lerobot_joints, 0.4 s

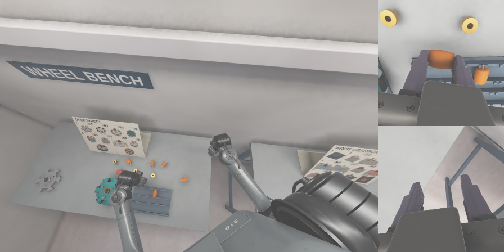R joints -23 1 -1 116 16 -94 -20, 300 -268 1001, 0 0 -100, 10 -99 0, 56. L joints -6 3 0 92 -39 -86 -10, 380 215 940, 0 0 -100, -75 -66 0, 37. Torso joints 698. Base. Camera 212 -30 1809, 36 -21 -91, -50 -87 0
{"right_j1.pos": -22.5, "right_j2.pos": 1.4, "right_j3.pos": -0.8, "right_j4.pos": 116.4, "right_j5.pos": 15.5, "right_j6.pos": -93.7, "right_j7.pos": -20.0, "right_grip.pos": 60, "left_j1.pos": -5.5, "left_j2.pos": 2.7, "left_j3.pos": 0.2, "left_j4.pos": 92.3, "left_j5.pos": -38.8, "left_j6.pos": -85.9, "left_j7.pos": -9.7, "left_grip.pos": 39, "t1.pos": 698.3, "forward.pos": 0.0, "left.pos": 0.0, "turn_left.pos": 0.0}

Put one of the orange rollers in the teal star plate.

{"right_j1.pos": -22.5, "right_j2.pos": 1.5, "right_j3.pos": -0.8, "right_j4.pos": 116.4, "right_j5.pos": 15.5, "right_j6.pos": -93.8, "right_j7.pos": -20.0, "right_grip.pos": 60, "left_j1.pos": 2.7, "left_j2.pos": 1.8, "left_j3.pos": 14.0, "left_j4.pos": 86.4, "left_j5.pos": -41.1, "left_j6.pos": -88.8, "left_j7.pos": -15.9, "left_grip.pos": 26, "t1.pos": 698.3, "forward.pos": 0.1, "left.pos": 0.0, "turn_left.pos": 0.0}
